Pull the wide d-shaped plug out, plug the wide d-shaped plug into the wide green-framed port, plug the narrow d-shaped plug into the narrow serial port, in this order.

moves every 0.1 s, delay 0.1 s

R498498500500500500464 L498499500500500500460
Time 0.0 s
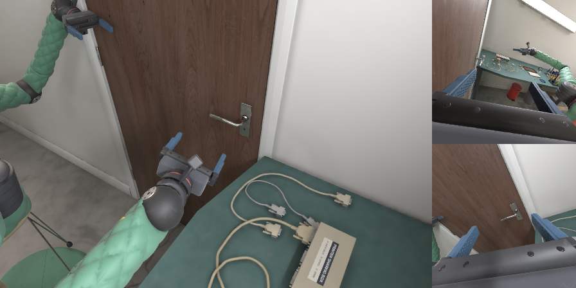C545 R488643394533514593589527464110e389647246 L393632524572512432433487427110e275724568

R504504500497496500500 L500492494499500501460
R513513500494489500500 L503482484498499502460
R526523500489481500500 L508472472497499504500
R535532499484475500500 L513465462496499507460
R541537499480474500500 L516461455495499508466
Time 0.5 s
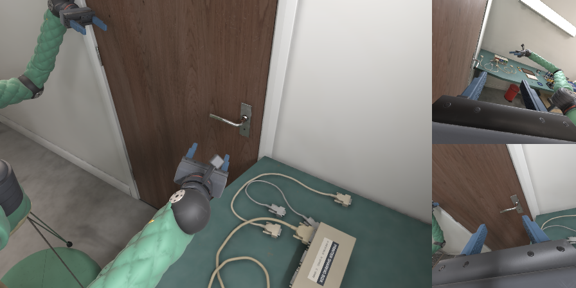C545 R496650394514526596595524480074e399651249 L396624516572513432434481427059e279718570

R541538498477477499500 L519465453494498508500
R542537496473485499500 L521470451493498508500e540462501
R544537494469494500500 L525477450493497508500e545466495
R541532492469508500500e538482530 L530486449494497508500
R534525491472521500500e522481520 L534494449494498508500
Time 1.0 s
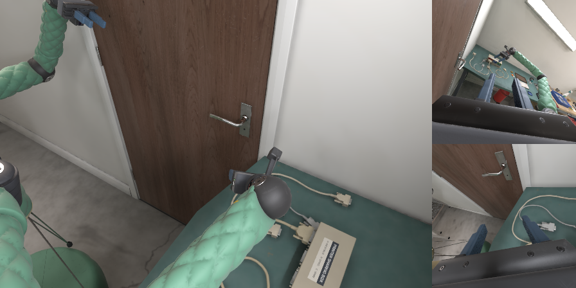C545 R520671391488566574598522496074e429646265 L409609490572517433442463428036e298697572

R525516489477530500500 L536503452494498508500
R518510490481535499500 L538508454494497508500
R514507490485537499500 L539515458494497507500
R512505491488538499500e504475511 L541521460495498507500
R512506491490538499500e508480513 L541526463495498507500
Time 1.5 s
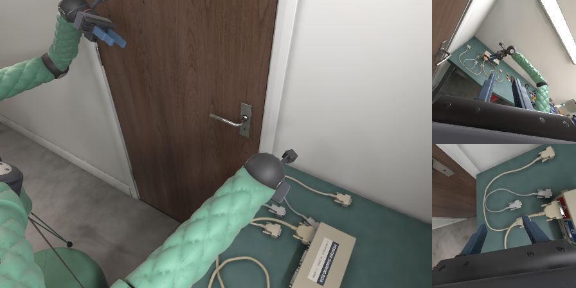C545 R532680386520589542577512438074e433632271 L430614465572521434451447431036e319687565

R512507490492539499500e511483515 L542529464495497506500
R512507489493538499500e515488517 L540531466496497505500
R512508489494539499500 L540534467496498505500
R514511489496539498500 L540536469496498505500
R517513488497539498500 L540537472496498505500
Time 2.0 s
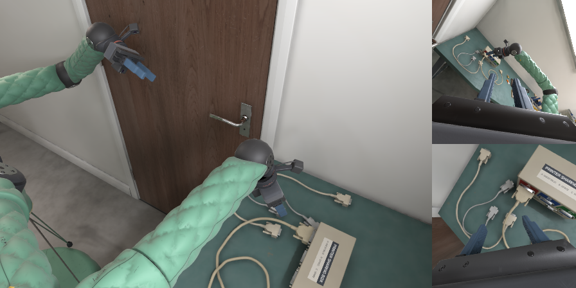C545 R539685381537592511525502403074e437622278 L450629448572523434459438433036e337691553

R520516488498539497500 L539538473496498505500
R523520488499538496500 L538539474497497505500
R521519490500533496500 L533535477497498504500
R516514492500525497500 L523525483498498503500
R509507495500515498500 L512514491
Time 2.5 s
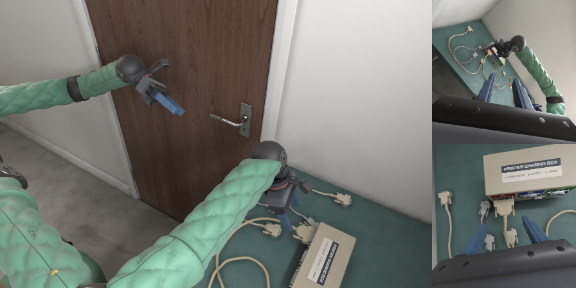C545 R552696375539590480454500411074e449628287 L472650433572526435468429437036e349700539

L503504497
hold
hold
R499499500500500500500
hold
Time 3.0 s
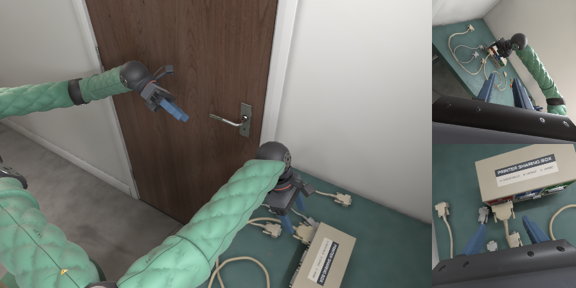C545 R553697374538590476446500416074e452631289 L474653432572526436469429436036e351702536

hold
L498497499
hold
hold
hold
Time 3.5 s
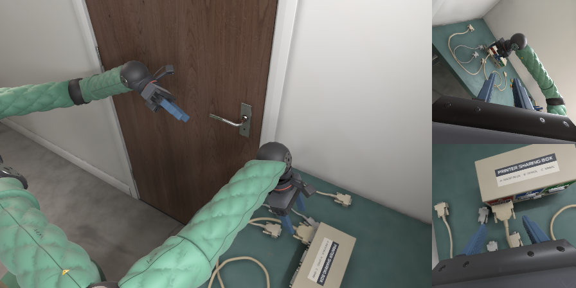C545 R553697374538590476446500416074e452631289 L475653431572526436469429436036e351702536

R499498499500500500492
R503501497
R507505494
R511509491
R513512489500499499500
R513515490
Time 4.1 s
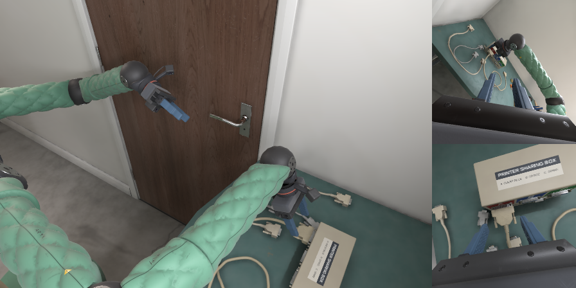C545 R557700372537590476446500416066e453632290 L474653431572526436469429436036e351702536

R511516492
R508514494
R504509496
R500503498
R499500499
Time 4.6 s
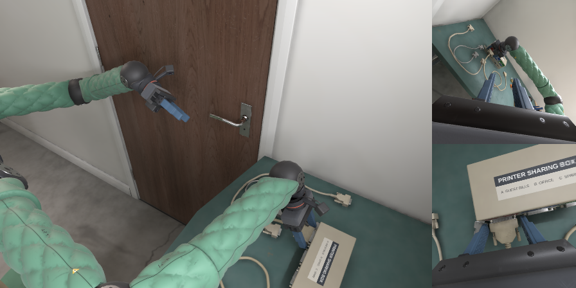C545 R562709368538589477447500415066e454634291 L475653431572526436470429436036e351702536

hold
R499498499500500500460
R499498499500500500460
R498498500500500500460
R498498499500500500490
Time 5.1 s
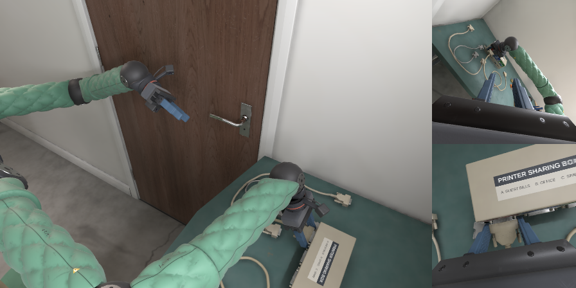C545 R563709368538589477447500415053e454634291 L475653432572526436470429436036e351702536

R498498499500500500490
R498498499500500500490
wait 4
R495497502500502500500
R492497503500503500500
R490496504500497500500
R489496504500492501500
R489496504500501501500
R489496505501511502500e513525508 L497497500
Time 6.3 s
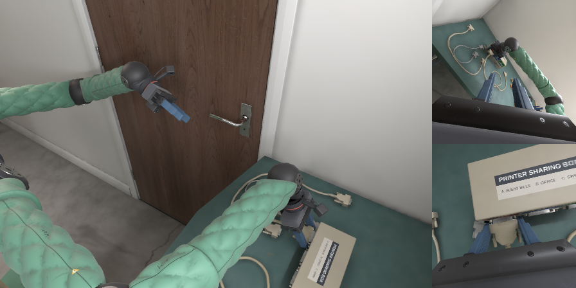C545 R562709368541589478451501413053e453633290 L475653431572526436470429436036e351702536

R489496505501503502500
R490496503500489501500 L498498500
R494496501500494500500
R494499503501506500500
R492500506 L501500499
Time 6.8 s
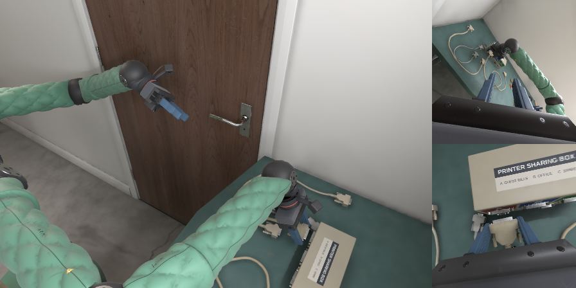C545 R558708370540589478451500413053e452633290 L474652432572526436469429436036e351702536

R489497508500501500500
R483492509500498500500
R477488511501498499500
R471485516505498497500 L496497499
R466483521510496495500
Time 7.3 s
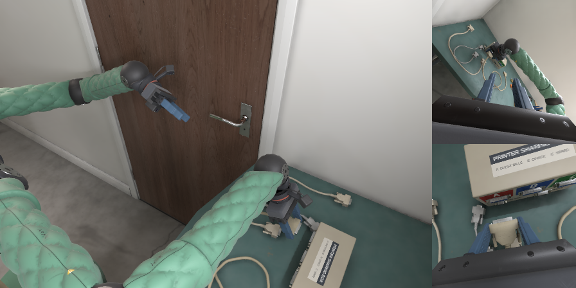C545 R552707374539589477447501415053e452632289 L475653432572526436469429436036e351702536

R463482522513495494500 L499499499
R462483523513495494500
R463483523513495493500
R462483524514494493500 L500500499499500500500
R462482522514494493500 L504505496499500501500
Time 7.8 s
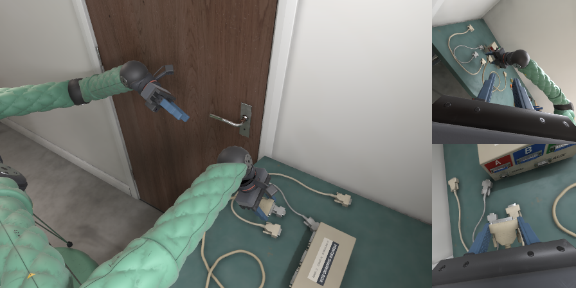C545 R534699386550586498456524414053e441621282 L474653432572526436469429436036e351702536

R462481523514495493500 L510512493499500501500
R463482522514495493500 L517520489499499502500
R463482523514494493500 L523526487498499503500
R462481523514494493500 L525528485498499503500
R462482522513495493500 L524528486498499502500
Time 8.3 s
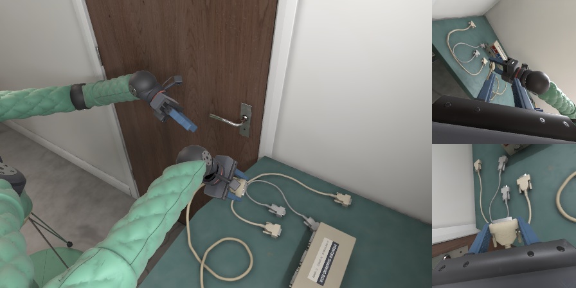C545 R516691397560577522468548418053e429618273 L480659428572527436472427438036e354706530

R469485518511496495500 L518522489498499502500
R478489512508497497500 L511514492
R489493506504498498500 L505506496
L500501499500499500500
R498498500
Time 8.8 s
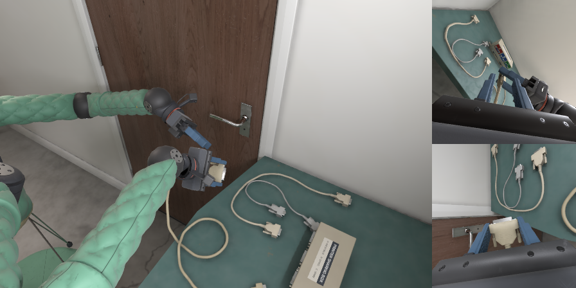C545 R501684406564565541480565427053e423621268 L491672422571528436475424440036e358710523

hold
hold
L499497499
R498497500
R498496500
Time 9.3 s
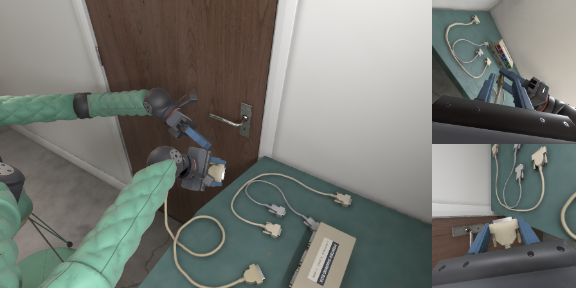C545 R501684406564565541480565427053e423621268 L491672422572528436476424440036e358710523

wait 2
R498498500
hold
L498500497
L498505492
L499511484
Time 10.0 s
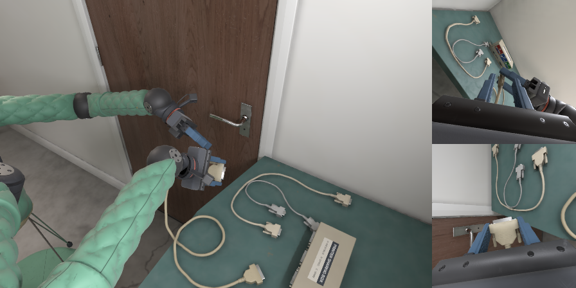C545 R501684406564565541480565427053e423621268 L491672422572528436476424439036e358710523

L500516477500500499500
L503519473
L508517472
L511513475
L511509481
